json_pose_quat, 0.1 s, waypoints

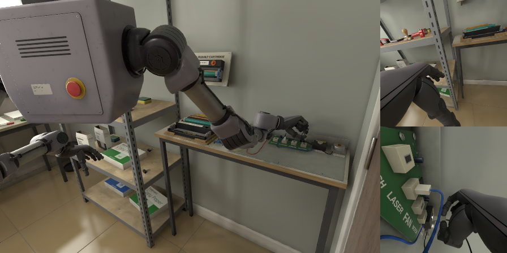R 462 -727 60, -34 -79 -51, 83 -51 23, 2, tips 15 34 108, 22 57 110, 5 45 62, -12 43 56, -28 40 50. L 222 217 13, 9 -37 -92, -100 -7 -7, 96, tips 15 12 123, 26 -105 124, 5 -106 125, -16 -106 122, -40 -102 103. Base. Camera -498 -387 503, 91 19 -38, 18 -98 -7
{"right": {"position": [0.462, -0.727, 0.060], "rotation": [0.324, 0.786, 0.374, -0.371], "gripper": 0.002, "thumb": [0.015, 0.034, 0.108], "index": [0.022, 0.057, 0.110], "middle": [0.005, 0.045, 0.062], "ring": [-0.012, 0.043, 0.056], "little": [-0.028, 0.040, 0.050]}, "left": {"position": [0.222, 0.217, 0.013], "rotation": [0.106, 0.714, -0.673, 0.163], "gripper": 0.096, "thumb": [0.015, 0.012, 0.123], "index": [0.026, -0.105, 0.124], "middle": [0.005, -0.106, 0.125], "ring": [-0.016, -0.106, 0.122], "little": [-0.040, -0.102, 0.103]}, "base": [0.000, 0.000, 0.000]}

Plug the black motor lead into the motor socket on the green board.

{"right": {"position": [0.463, -0.726, 0.055], "rotation": [0.325, 0.776, 0.385, -0.380], "gripper": 0.000, "thumb": [0.017, 0.042, 0.105], "index": [0.021, 0.049, 0.105], "middle": [0.005, 0.045, 0.063], "little": [-0.028, 0.041, 0.050]}, "left": {"position": [0.222, 0.216, 0.012], "rotation": [0.107, 0.712, -0.675, 0.161]}}
